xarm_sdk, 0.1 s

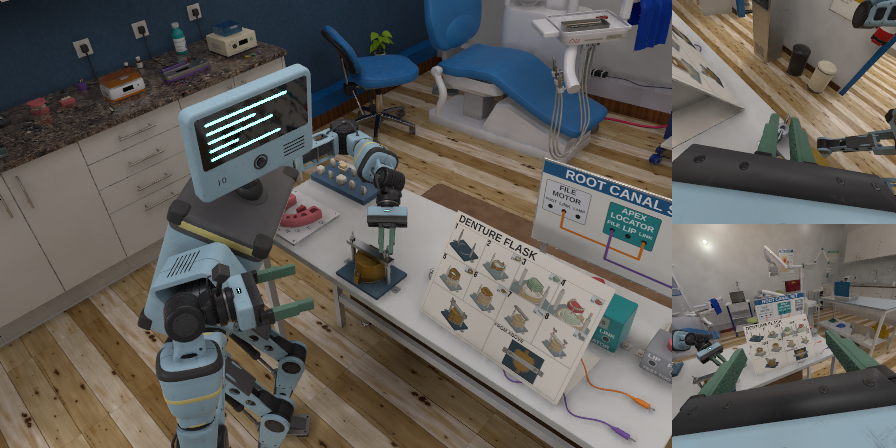R 326 -369 1274, 87 48 -7, 48 -86 13, 110. L 447 72 991, 0 -84 -55, -100 0 0, 15. Base. Camera 568 -1071 1969, -17 78 -61, 98 15 -9
right.set_servo_cartesian([325.5, -369.3, 1274.3, 117.6, -81.3, 91.4])
right.set_gripper_position(850)
left.set_servo_cartesian([446.6, 72.5, 990.5, 179.9, -56.7, -90.1])
left.set_gripper_position(119)
base.move(0.0, 0.0, 0.0)

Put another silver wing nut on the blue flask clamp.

left.set_servo_cartesian([446.6, 72.4, 986.4, 180.2, -56.5, -90.3])
left.set_gripper_position(75)
